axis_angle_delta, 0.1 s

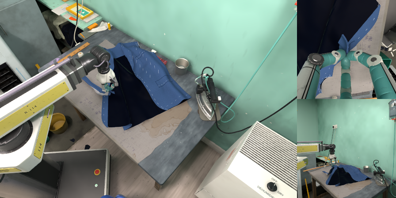R 403 311 986, 0 -1 -100, -99 -16 0, 0, tips 0 -11 146, 5 6 145, -4 1 142. Camera 568 -354 1840, 5 56 -83, 100 -7 1

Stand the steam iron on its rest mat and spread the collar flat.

position: 0.0 0.0 2.8; gripper: 0.1; thumb: 0.0 0.6 -0.3; index: -0.8 -0.7 -0.5; middle: 0.4 0.0 -0.2
